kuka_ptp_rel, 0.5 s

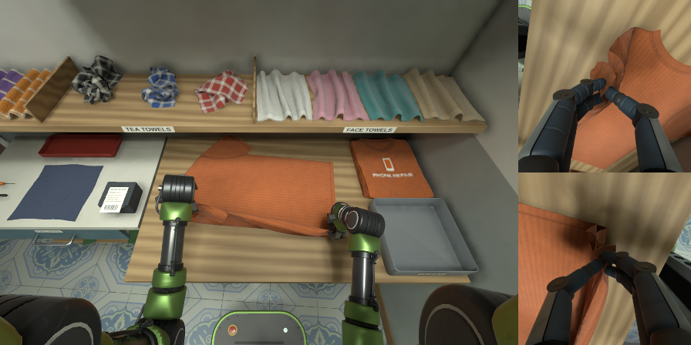R joints 12 -14 116 17 -66 153, 429 -265 84, 0 0 -100, -98 -22 0, 0, tips 0 -11 145, 12 5 147, -12 5 146. L joints -2 -3 118 -17 -78 -157, 488 235 156, 0 0 -100, 92 39 0, 0, tips 0 7 145, 12 -6 147, -12 -5 147. Torso joints 706. Base. Head 0 54. Camera 105 0 901, 58 0 -81, 0 -100 0

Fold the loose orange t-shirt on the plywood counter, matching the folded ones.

R: PTP_REL {A1 -0.08, A2 1.75, A3 -1.71, A4 0.10, A5 0.35, A6 -0.02}
L: PTP_REL {A1 -0.59, A2 4.97, A3 -6.40, A4 -0.45, A5 1.23, A6 0.95}
